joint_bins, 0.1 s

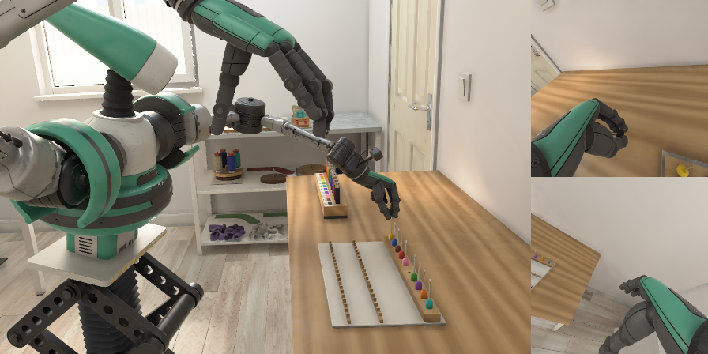R joints 8 121 31 90 114 -79 16, 481 -387 435, 0 0 -100, 100 0 0, 96, tips 15 -12 123, 21 106 124, 4 106 125, -13 107 122, -28 104 102. L joints 100 65 -104 96 48 -58 105, 626 359 52, 26 -22 -94, -64 -76 0, 3, tips 15 -37 124, 24 -55 126, 6 -55 125, -10 -42 60, -21 -40 55. Torso joints 202. Base. Camera 603 -880 522, -24 93 -28, 97 24 -5

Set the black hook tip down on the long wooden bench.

128 128 128 128 128 128 128 255 128 128 128 128 128 128 128 128 128 128 128 128 128 128 128 121 133 129 131 116 142 142 0 128 128 128 128 128 128 128 128 128 128 128 128 128 128 128 128 128 128 128
